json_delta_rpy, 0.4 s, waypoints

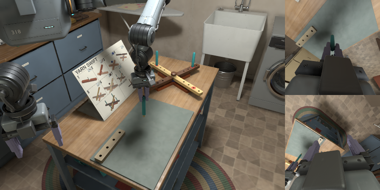R 660 -10 332, 0 0 -100, 0 -100 0, 94. L 414 382 202, 0 0 -100, 15 99 0, 17. Base. Camera 1119 132 789, -75 26 -61, 35 94 -3

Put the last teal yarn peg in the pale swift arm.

{"right": {"position": {"x": -0.1, "y": 0.1, "z": -0.1}}, "left": {"position": {"x": -57.9, "y": 137.3, "z": -0.3}, "rotation": {"roll": 0.2, "pitch": 0.1, "yaw": 0.0}, "grip": 0.16}, "base": {"forward": -0.1, "left": 0.0, "turn_left": 0.0}}
